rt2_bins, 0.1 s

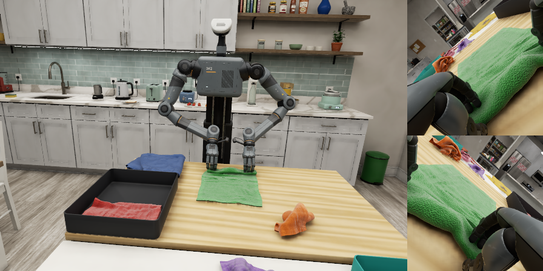R 380 -4 803, 16 0 -99, 99 1 16, 28, tips 17 24 124, 26 69 125, 6 69 124, -15 69 121. L 378 182 803, 18 1 -98, -98 0 -18, 28, tips 17 -25 124, 26 -69 125, 6 -69 124, -15 -69 121. Base. Camera 1736 33 1388, -96 -7 -28, -8 100 3

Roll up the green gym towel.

0 128 128 127 128 128 128 184 128 130 128 128 127 128 128 128 128 128 124 128 128 129 127 128 128 128 187 128 126 127 128 129 128 128 128 128 128 133 128 128 128 128
